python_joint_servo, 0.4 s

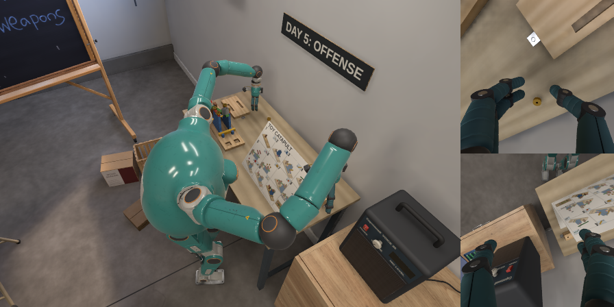R joints 128 71 -79 86 118 -110 -42, 453 -239 430, 0 0 -100, 0 100 0, 126, tips 0 -75 146, 12 74 147, -12 74 147. L joints 61 101 -74 71 -62 69 52, 386 632 92, 3 -11 -99, 32 94 -9, 39, tips 0 29 145, 12 -28 147, -12 -28 147. Torso joints 464. Base. Camera 105 -731 1204, 6 66 -75, 100 -9 -1
right.servo_j([2.235, 1.239, -1.374, 1.498, 2.067, -1.928, -0.737])
right.gripper.move(0.126)
right.move_thumb(0.000, -0.075, 0.146)
right.move_index(0.012, 0.074, 0.147)
right.move_middle(-0.012, 0.074, 0.147)
left.servo_j([1.071, 1.755, -1.286, 1.243, -1.075, 1.213, 0.910])
left.gripper.move(0.039)
left.move_thumb(0.000, 0.029, 0.145)
left.move_index(0.012, -0.028, 0.147)
left.move_middle(-0.012, -0.028, 0.147)
torso.move(0.464)
base.move(0.000, 0.000, 0.000)

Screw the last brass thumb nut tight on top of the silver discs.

left.servo_j([1.200, 1.493, -1.275, 1.061, -1.306, 1.288, 1.088])
left.gripper.move(0.040)
left.move_thumb(0.000, 0.028, 0.145)
left.move_index(0.012, -0.027, 0.147)
left.move_middle(-0.012, -0.027, 0.147)
